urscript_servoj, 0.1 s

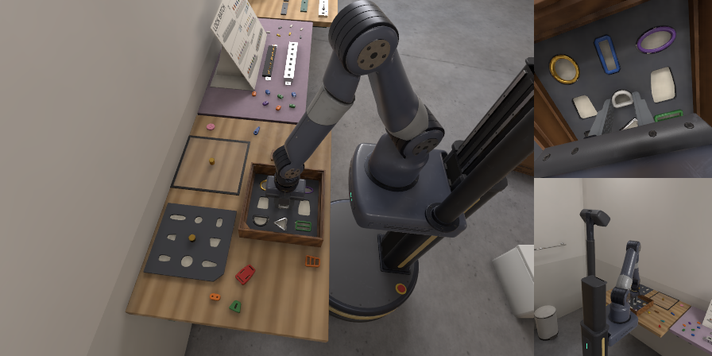R joints -20 43 112 0 25 111, 378 117 25, 0 0 -100, -100 1 0, 33. Torso joints 525. Base. Camera 382 596 871, 6 -56 -83, -99 -12 1
servoj([-0.3538, 0.7502, 1.9632, -0.0064, 0.4296, 1.9440])
rq_move(178)
set_torso([0.525])
set_base([0.000, 0.000, 0.0000])

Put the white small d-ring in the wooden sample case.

servoj([-0.3534, 0.7481, 1.9645, -0.0075, 0.4313, 1.9445])
rq_move(143)
